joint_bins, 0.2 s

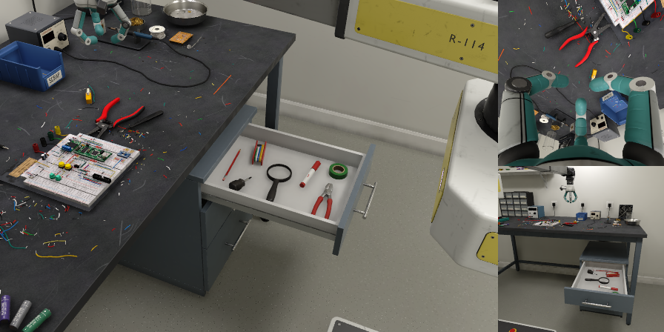R joints 11 226 221 0 -90 -27, 922 -170 567, 0 -1 -100, 96 28 0, 34, tips 0 -29 136, 20 12 130, -20 12 130. Torso joints 824. Camera 203 690 1106, 28 -71 -65, -92 -39 2

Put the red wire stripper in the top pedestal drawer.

128 129 129 128 129 133 79 128 129 125 133 131 131 123 131 131 128
